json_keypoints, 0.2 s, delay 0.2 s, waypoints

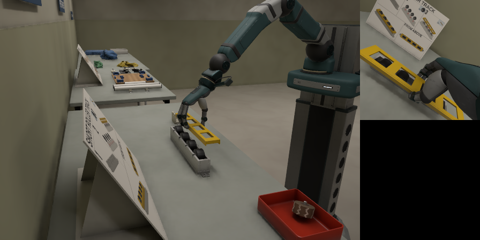R 753 -82 964, 6 17 -98, 93 -38 -1, 44, tips 15 17 124, 21 76 125, 4 76 125. Camera 1432 643 1321, -61 -72 -33, -77 64 1
{"arm": {"points": [745.9, -101.9, 1082.4, 723.8, -69.4, 964.6, 782.9, -93.7, 964.1], "thumb": [15.4, 17.0, 124.3], "index": [20.7, 75.7, 125.3], "middle": [3.9, 76.2, 125.3]}}

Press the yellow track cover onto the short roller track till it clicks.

{"arm": {"points": [773.3, -106.6, 1062.9, 759.4, -76.0, 945.1, 804.8, -95.2, 945.1], "thumb": [16.4, 32.3, 121.6], "index": [20.3, 64.7, 123.5], "middle": [4.1, 70.4, 124.2]}}
